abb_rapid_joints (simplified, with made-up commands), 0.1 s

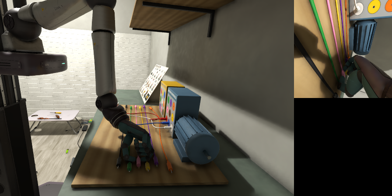R joints 14 75 -4 99 22 -51 -60, 545 -246 835, 9 -74 -66, 99 11 0, 6, tips 17 32 107, 18 61 108, 6 43 74, -10 40 66, -22 39 59. Torso joints 827. Base. Camera 557 -652 1154, 0 97 -26, 100 1 6
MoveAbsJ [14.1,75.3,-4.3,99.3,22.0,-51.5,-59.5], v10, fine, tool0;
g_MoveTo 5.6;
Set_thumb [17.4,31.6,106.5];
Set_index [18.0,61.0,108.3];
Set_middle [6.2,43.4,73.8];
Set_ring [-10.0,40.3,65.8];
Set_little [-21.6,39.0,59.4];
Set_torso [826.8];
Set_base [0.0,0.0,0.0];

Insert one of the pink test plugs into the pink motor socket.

MoveAbsJ [14.1,75.4,-4.4,99.2,22.0,-51.5,-59.5], v10, fine, tool0;
g_MoveTo 0.6;
Set_thumb [17.9,34.8,106.4];
Set_index [18.9,55.9,108.4];
Set_middle [6.1,43.5,74.0];
Set_ring [-10.0,40.4,65.3];
Set_little [-20.9,38.8,59.1];
